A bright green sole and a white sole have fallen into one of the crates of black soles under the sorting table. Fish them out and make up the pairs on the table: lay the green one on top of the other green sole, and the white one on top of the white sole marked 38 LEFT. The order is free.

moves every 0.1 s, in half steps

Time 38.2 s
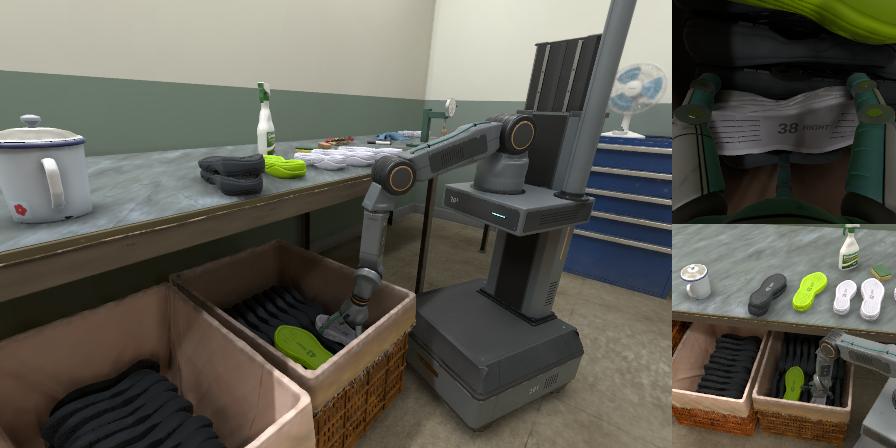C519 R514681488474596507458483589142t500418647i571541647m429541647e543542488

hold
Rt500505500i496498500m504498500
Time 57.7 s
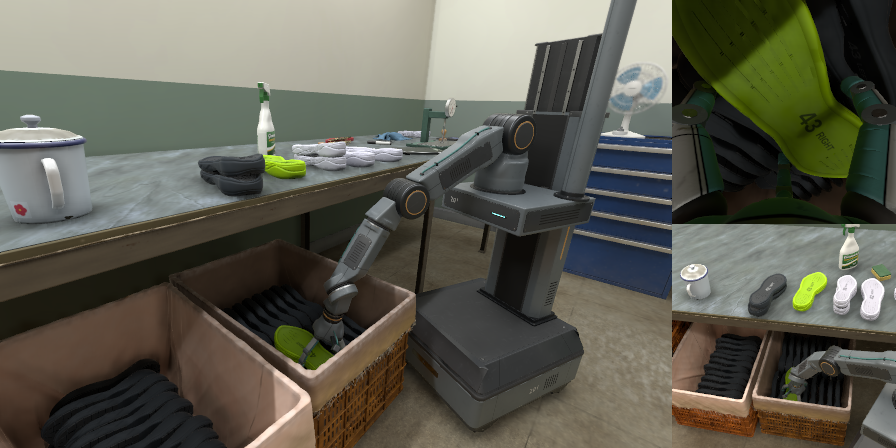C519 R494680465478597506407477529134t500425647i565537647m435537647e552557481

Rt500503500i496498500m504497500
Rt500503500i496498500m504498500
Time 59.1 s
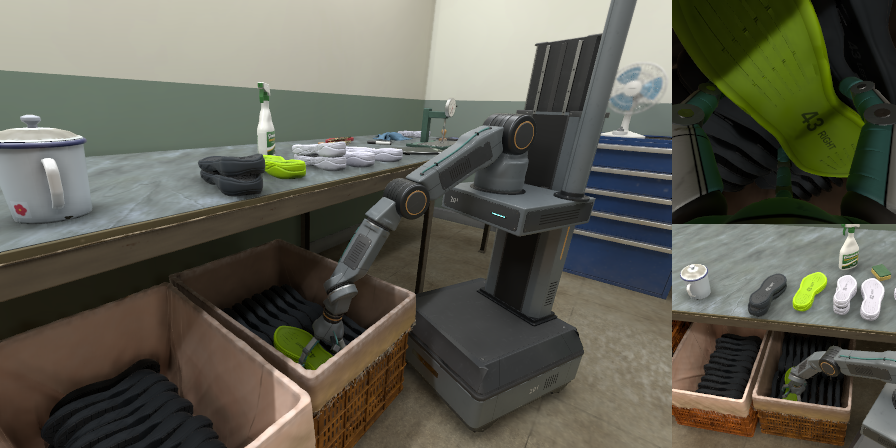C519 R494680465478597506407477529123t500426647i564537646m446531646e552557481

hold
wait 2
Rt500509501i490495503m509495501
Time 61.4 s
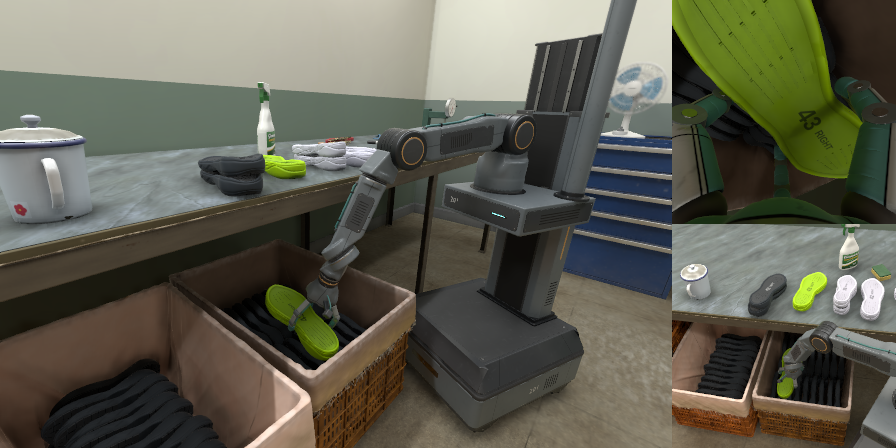C519 R486648465468594515411465529109t500439648i562533647m449524646e544522474

hold
R498488500
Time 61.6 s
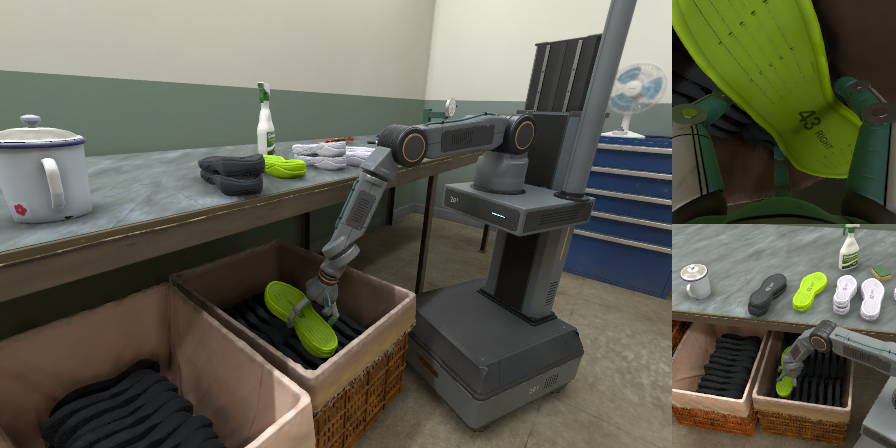C519 R486645465467593516412463529109t500439648i562533647m449524646e544520474

hold
hold
hold
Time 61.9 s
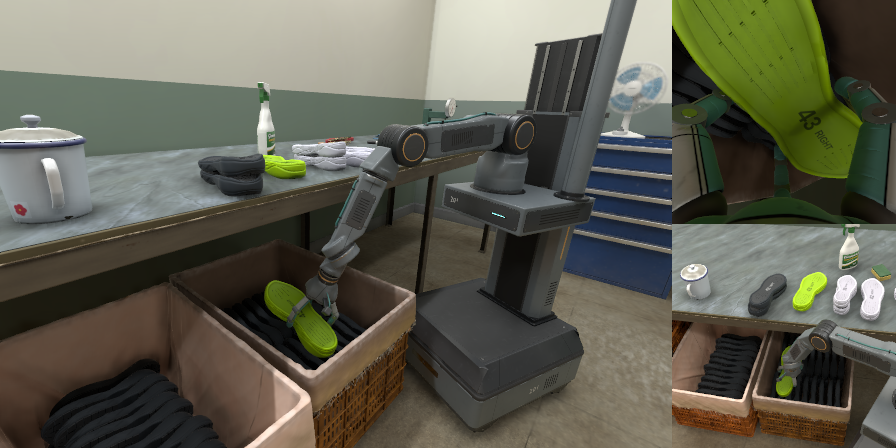C519 R485645465466593516412463529109t500439648i562533647m449524646e544520474

R494482496500500504500
R487464493500500506500
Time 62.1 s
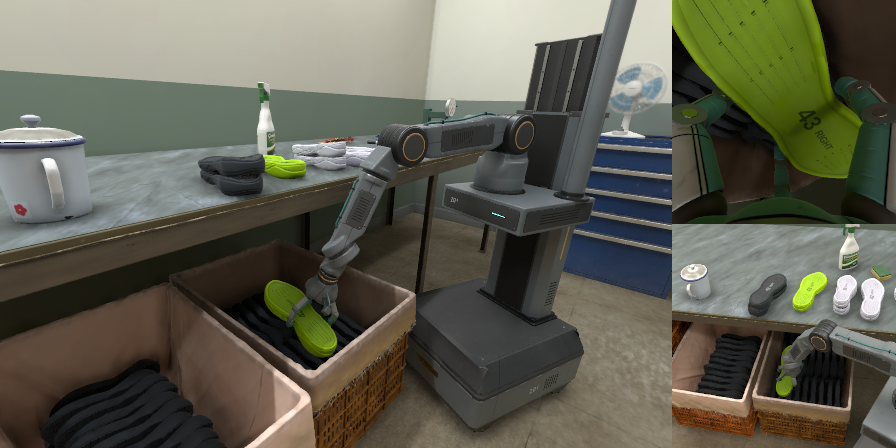C519 R485644465466592517412462529109t500439648i562533647m449524646e544520473

R481436483499500510500
R476416474495500512500
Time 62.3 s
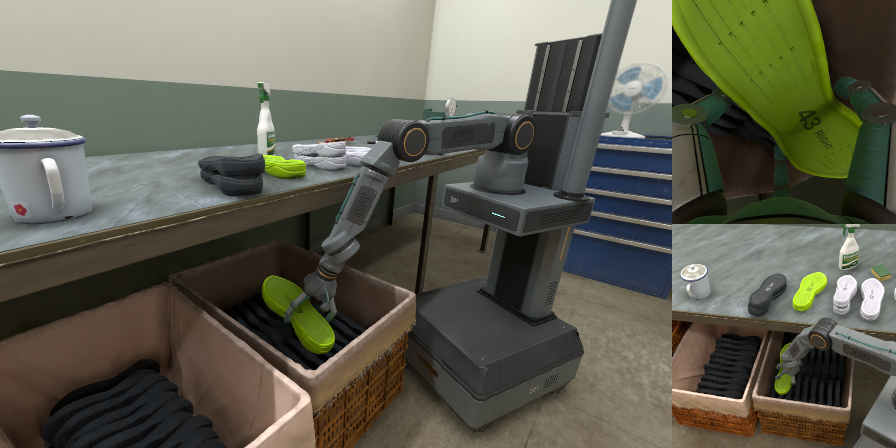C519 R484641464464592517413461529109t500439648i562533647m449524646e545517473

R481398459487498511500
R492392444476492506500
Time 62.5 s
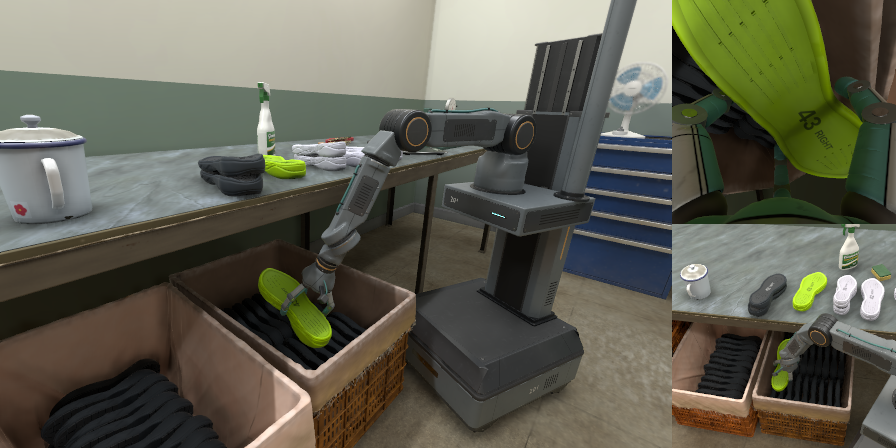C519 R481631460460591513414458530109t500439648i562533647m449524646e545511472

R512400435468486500500
R529412428464480496500
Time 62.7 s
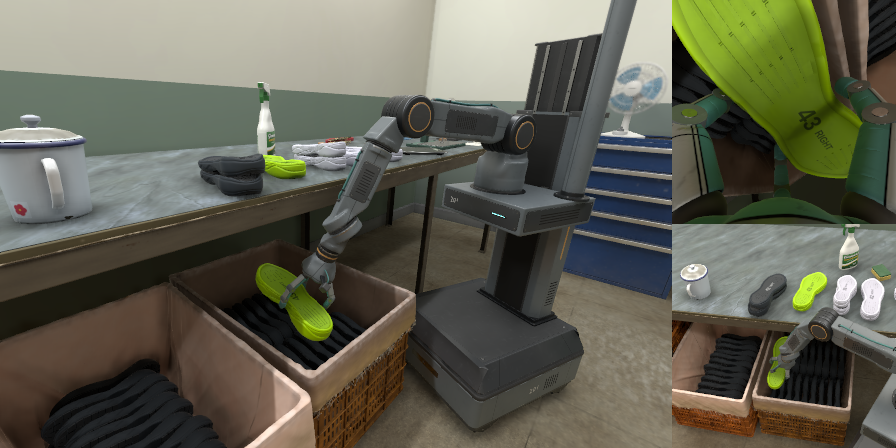C519 R482624455460592503413461530109t500439648i562533647m449524646e546502472

R545428427461478493500
R555436426461476493500
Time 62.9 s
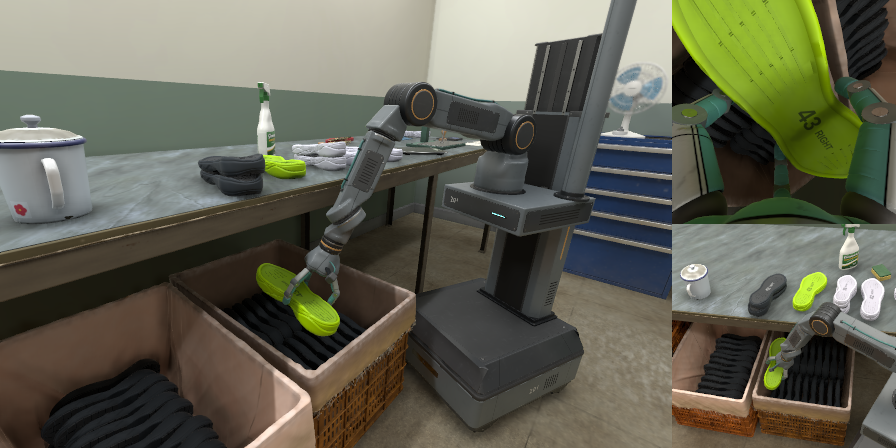C519 R485618448462592492411465529109t500439648i562533647m449524646e547495473

R560440432462476495500
R562442436464476498500
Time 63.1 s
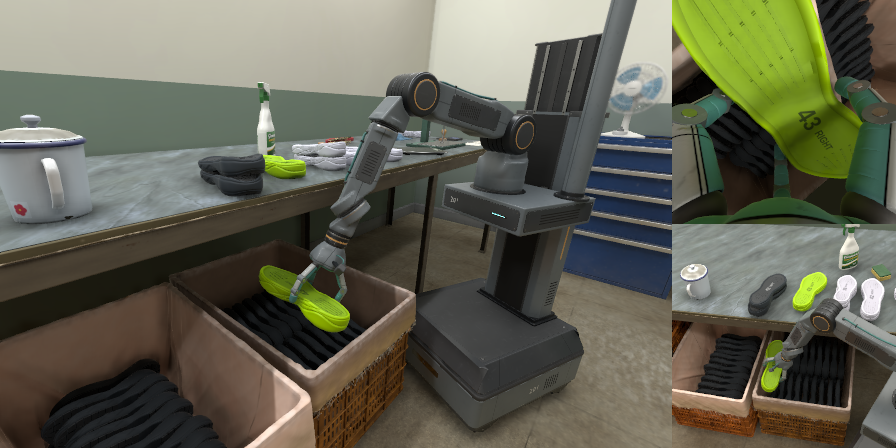C519 R490614442464591480408470526109t500439648i562533647m448524646e548490473

R566438439464476502500
R576428437464474508500
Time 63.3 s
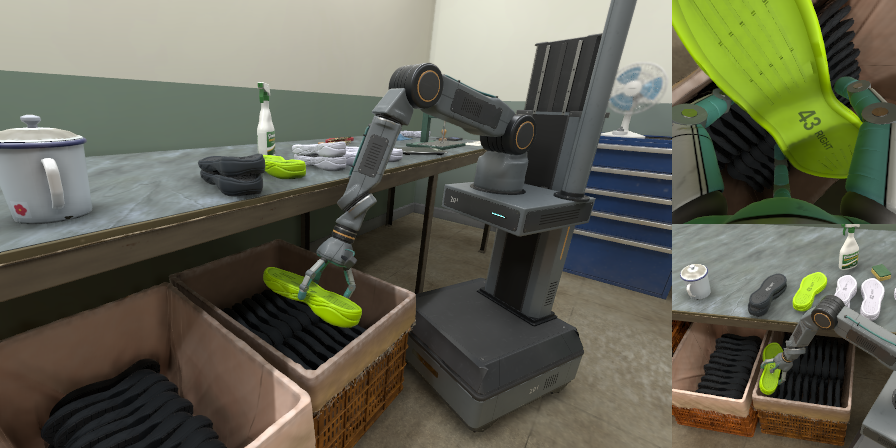C519 R494610438465589472407471524109t500439648i562533647m448524646e549485473

R584414434467474512500
R590402436471476516500
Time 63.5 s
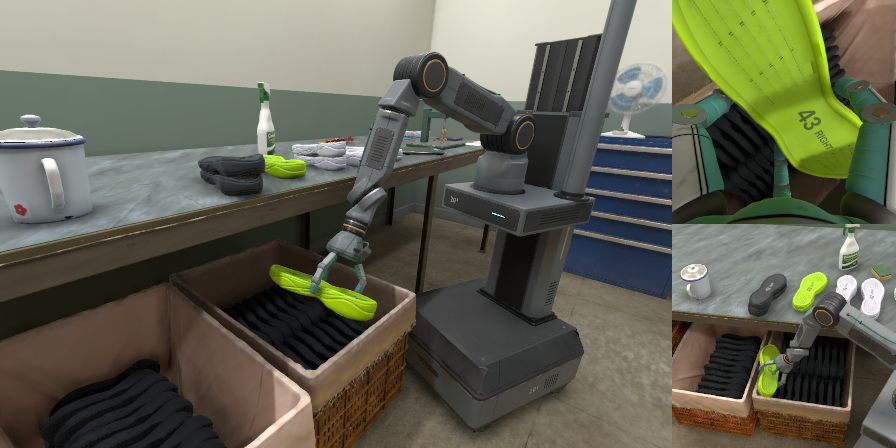C519 R500604433465585461406471520109t500439648i562533647m448523646e551479473

R588390444477478518500
R579376459483482521500
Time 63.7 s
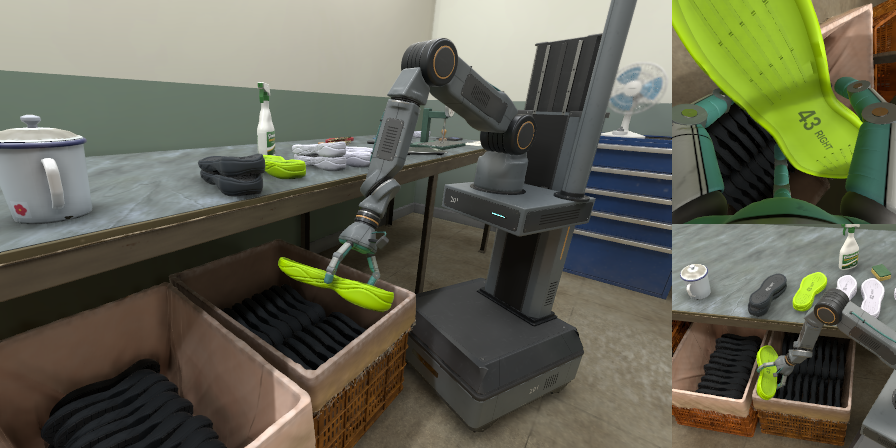C519 R507596427464581454407467516109t500439648i562533647m448523646e555472472

R565364476490488525500
R548354495496494526500
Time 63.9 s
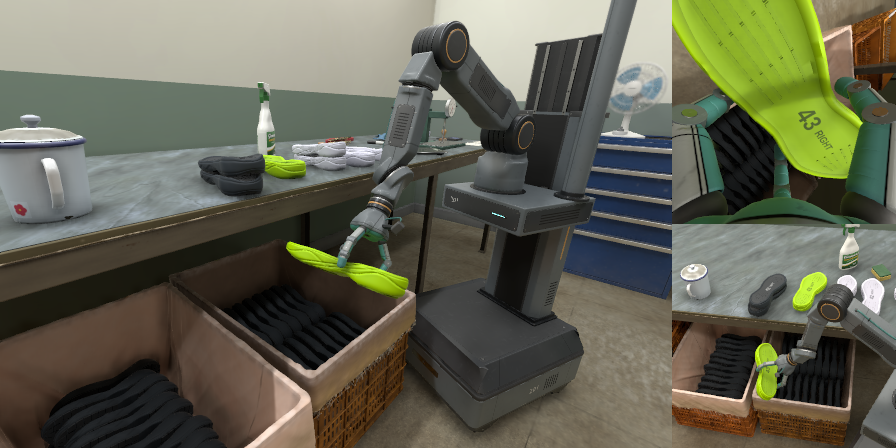C519 R512586424461577449408462514109t500439648i562533647m448523646e561464471

R535350508502498528500
R522348523506502528500
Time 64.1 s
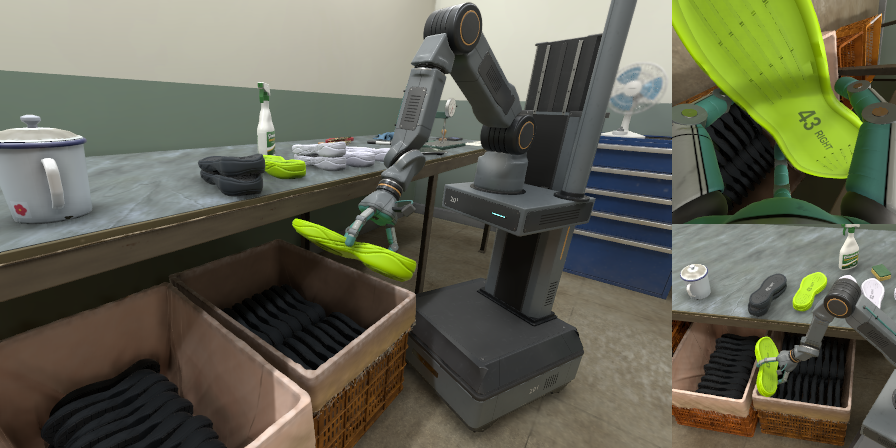C519 R516571425454573449412454513109t500439648i562533647m448523646e567455473

R510348531508506526500
R499350542508508524500
